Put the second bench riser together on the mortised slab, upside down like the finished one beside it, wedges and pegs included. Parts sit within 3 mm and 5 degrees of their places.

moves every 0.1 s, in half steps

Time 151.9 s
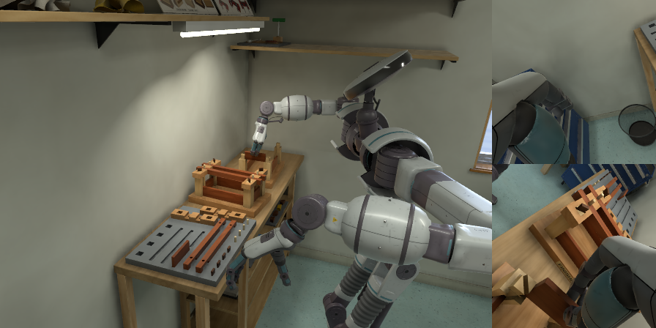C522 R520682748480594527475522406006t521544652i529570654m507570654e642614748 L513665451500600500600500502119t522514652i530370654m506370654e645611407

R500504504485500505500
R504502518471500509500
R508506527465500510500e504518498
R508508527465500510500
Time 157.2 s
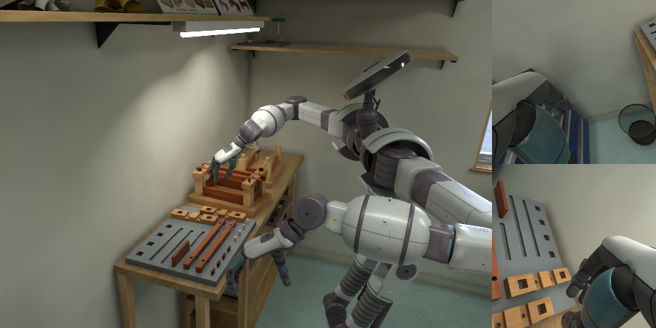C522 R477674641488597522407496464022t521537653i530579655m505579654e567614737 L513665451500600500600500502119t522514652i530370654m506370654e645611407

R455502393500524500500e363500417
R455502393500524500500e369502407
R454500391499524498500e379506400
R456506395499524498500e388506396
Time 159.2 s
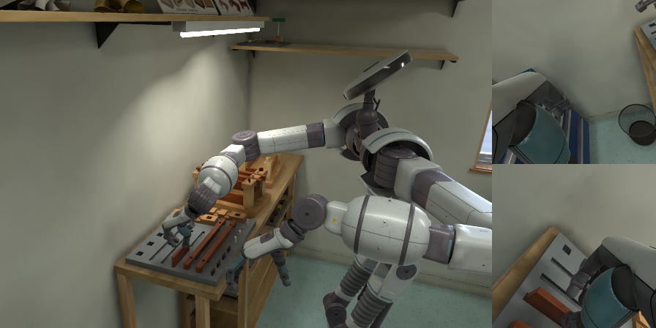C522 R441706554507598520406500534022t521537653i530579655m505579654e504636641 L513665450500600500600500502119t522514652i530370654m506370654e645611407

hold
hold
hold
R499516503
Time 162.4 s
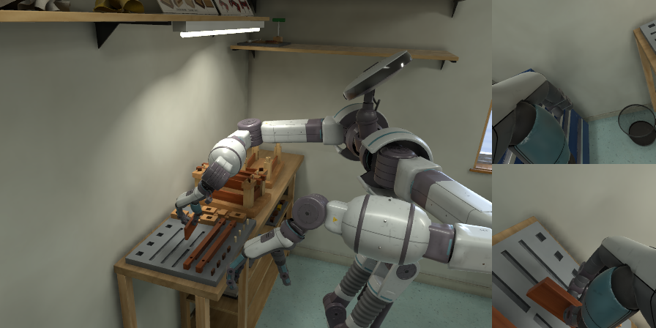C522 R450694581504598520402500520006t521545652i530571655m506572654e510628673 L513665451500600500600500502119t522514652i530370654m506370654e645611407

R539440599500482496500e552460617
R540444603499482494500e557464615
R541440604500482496500e565464613
R539442605500482496500e572466610
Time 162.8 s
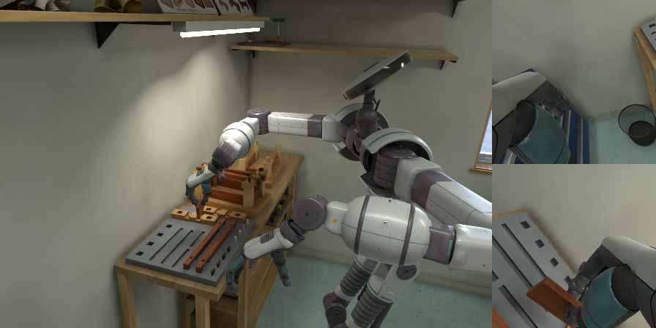C522 R458682601504598521400502506006t521545652i530571655m506572654e522620697 L513665451500600500600500502119t522514652i530370654m506370654e645611407

R538444604500482496500e581466605
R539452605500482496500e589472604
R541460609500480496500e599476601
R545476612500480496500e608486597
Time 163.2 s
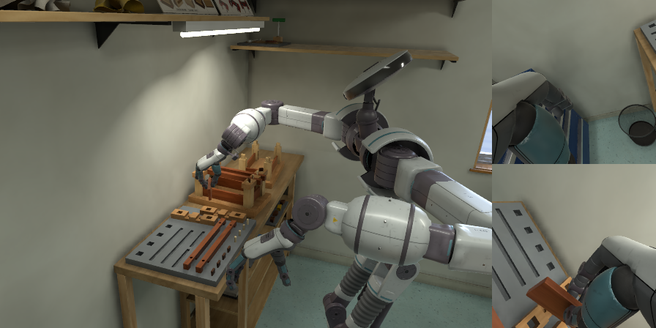C522 R466672623503598521400505493006t521545652i530571655m506572654e540614719 L513665451500600500600500502119t522514652i530370654m506370654e645611407

R544482614500480496500e617490591
R543492617500480496500e622492584
R543500617500480496500e625496576
R544502614500480496500e627496566
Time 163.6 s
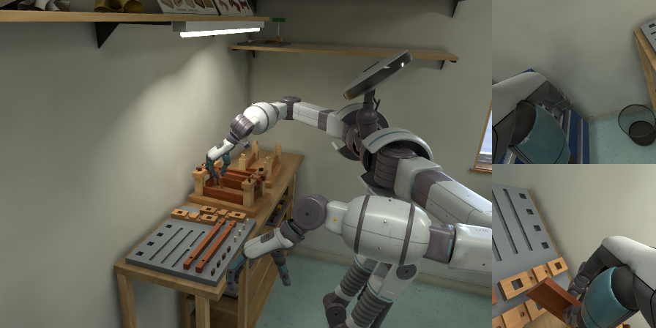C522 R474670644502598522402507480006t521545652i530571655m506572654e564613736 L513665451500600500600500502119t522514652i530370654m506370654e645611407

R544500614500480496500
R544498614500480496500
R544502614500480496500
R544500614500480496500
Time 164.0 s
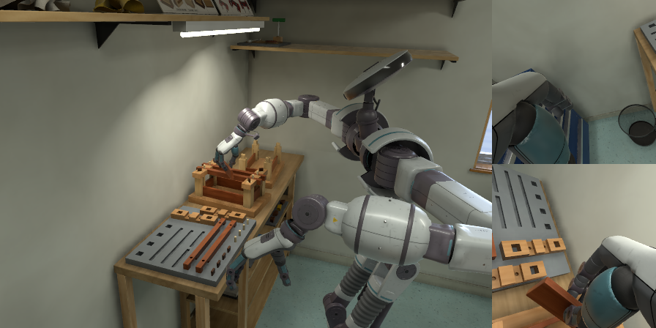C522 R483670667502597522407510466006t521545652i530571655m506572654e591612746 L513665451500600500600500502119t522514652i530370654m506370654e645611407

R543500617500480496500
R543500617501480497500
R544500614503480496500
R544500614503480496500
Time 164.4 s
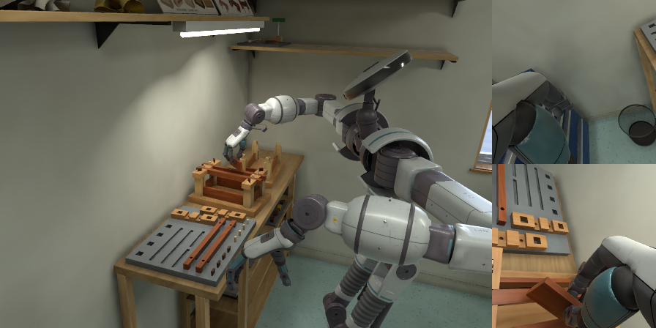C522 R492670691500597523413512452006t521545652i530571655m506572654e613611750 L513665451500600500600500502119t522514652i530370654m506370654e645611407

R544500614503480496500e583498502
R544502614503480496500e575506500
R542500615501480497500
R542500615501480497500
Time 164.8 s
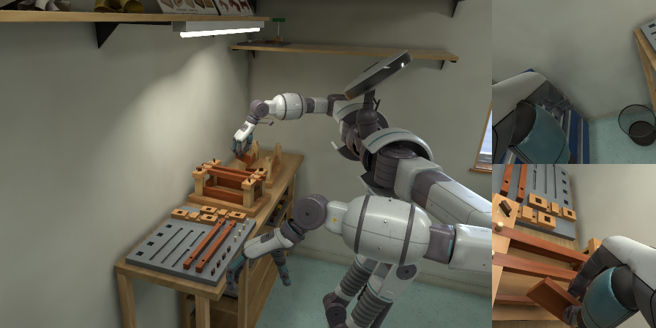C522 R502670717498597524422514439006t521545652i530571655m506572654e630611750 L513665451500600500600500502119t522514652i530370654m506370654e645611407

R544502616503480496500
R544500614505480496500
R544498614504480498500
R543500613504480498500e527506496
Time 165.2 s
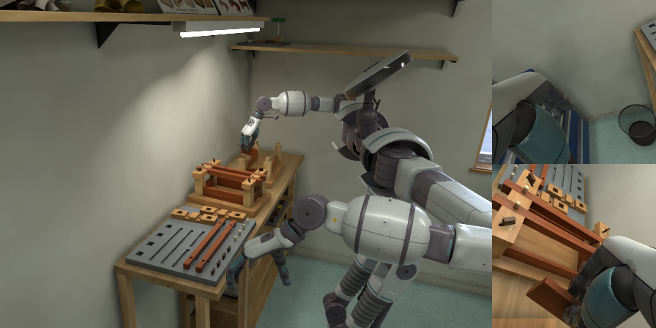C522 R511671741496597524432516428006t521545652i530571655m506572654e639611749 L513665451500600500600500502119t522514652i530370654m506370654e645611407

R544500614503480496500e514508498
R541500613505480496500e508506498
R544502614505480496500e502502499
R544500614505480497500e500502500
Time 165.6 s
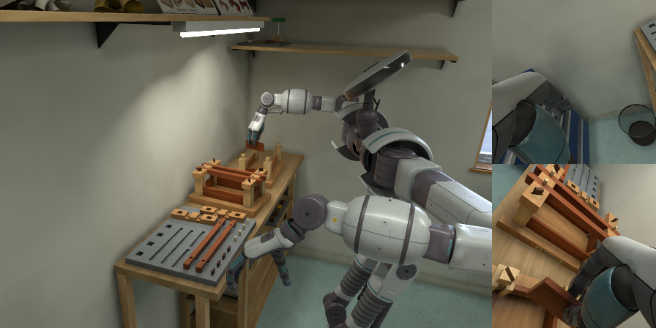C522 R520671765494597525444517419006t521545652i530571655m506572654e642612748 L513665451500600500600500502119t522514652i530370654m506370654e645611407

R544502614505480497500e490500503
R544500614505480497500e484500503
R543504613505480496500e471500505
R541502613505480496500e464500504
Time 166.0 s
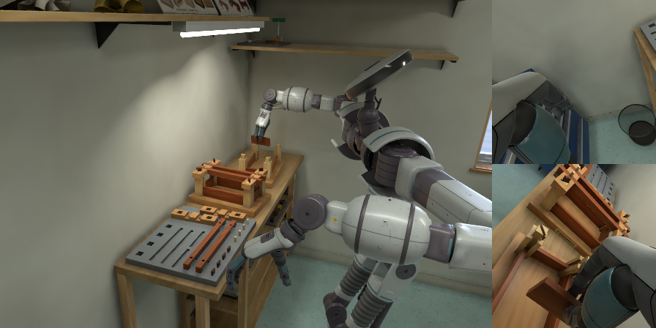C522 R529671788491596526456519412006t521545652i530571655m506572654e639612749 L513665451500600500600500502119t522514652i530370654m506370654e645610407

R541500613505480497500e458500505
R542502611505480497500
R536508598505484497500
R529518579505486496500
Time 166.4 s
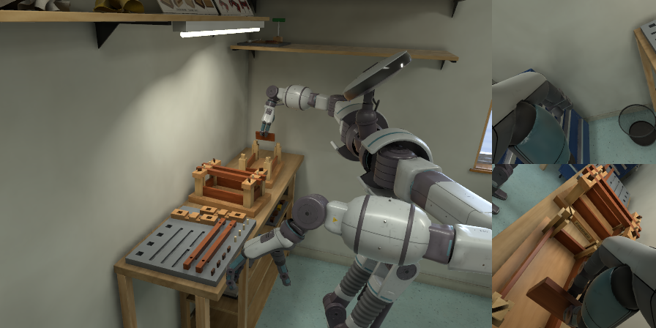C522 R537671811487596526469521407006t521545652i530571655m506572654e629612750 L513665451500600500600500502119t522514652i530370654m506370654e645611407

R515520546
R503514516
hold
hold
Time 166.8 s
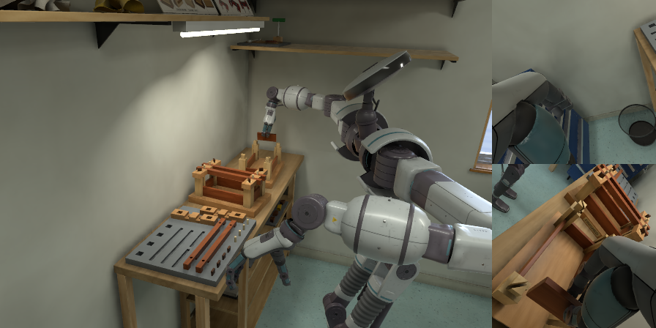C522 R539674817488596526472522407006t521545652i530571655m506572654e625612750 L513665451500600500600500502119t522514652i530370654m506370654e645611407

hold
hold
hold
hold
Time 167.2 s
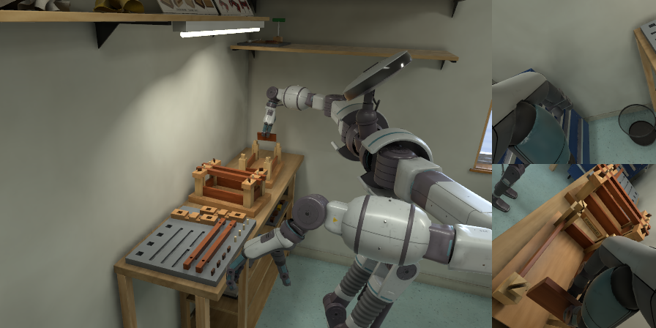C522 R539674817488596527472523407006t521545652i530571655m506572654e625612750 L513665451500600500600500502119t522514652i530370654m506370654e645611407

hold
R497500499
hold
hold
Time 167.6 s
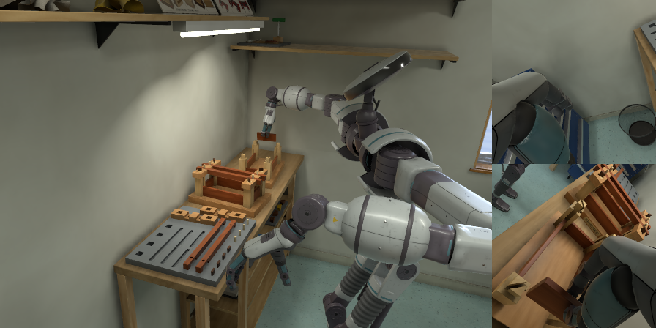C522 R539674817488596527472523407006t521545652i530571655m506572654e624612750 L513665451500600500600500502119t522514652i530370654m506370654e645611407

hold
R502502499
R504506498
R504512498
R502518499
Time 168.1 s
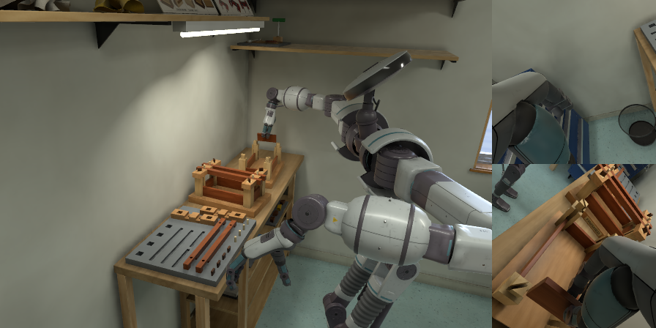C522 R539676816488596527472523407006t521545652i530571655m506572654e625612750 L513665451500600500600500502119t522514652i530370654m506370654e645611407

R500528500
R501536502
R500528500
R499516498
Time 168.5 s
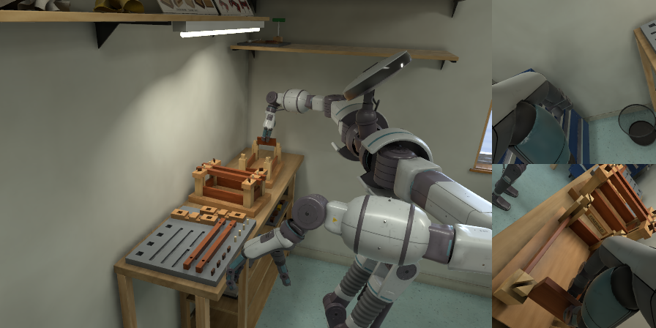C522 R539682816488596527472523407006t521545652i530571655m506572654e625612750 L513665451500600500600500502119t522514652i530370654m506370654e645611407

R498506496499500503500
R499504494495500503500
R502504504485500505500t502520493i499483493
R502506514473500508500
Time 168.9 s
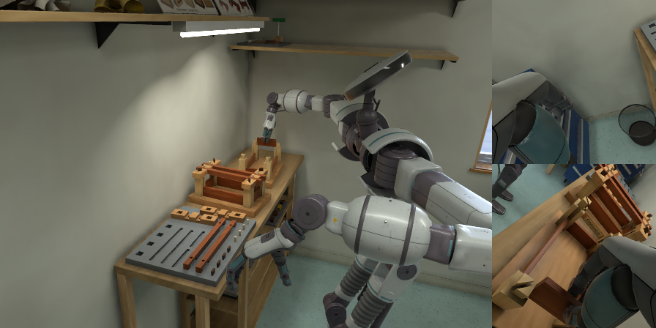C522 R539683816485597520472515405006t521545652i529571655m506572654e623612750 L514665450500600500600500502119t522514652i530370654m506370654e645611407

R505508520470500508500
R504508518475500508500
R503508516478498506500
R503502510485500505500
